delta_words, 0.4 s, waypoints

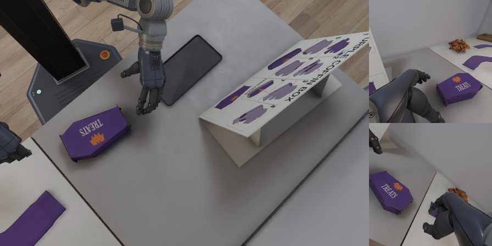R -407 770 147, 0 100 0, 68 0 -74, 15, tips 15 26 124, 15 68 126, 7 43 74, -10 40 66, -22 39 60. L -143 803 300, -54 80 -27, -44 0 90, 96, tips 15 13 123, 22 -106 124, 4 -106 125, -13 -107 122, -27 -102 104. Base. Camera 916, 0 97 26, 100 0 0

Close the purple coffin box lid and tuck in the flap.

R right 0 open 1t500500500i500500500m500500500r500500500l501501500 L right 10 up 30 away 18 tipaway 5 tipright 10t500500501l500498499 B500500500
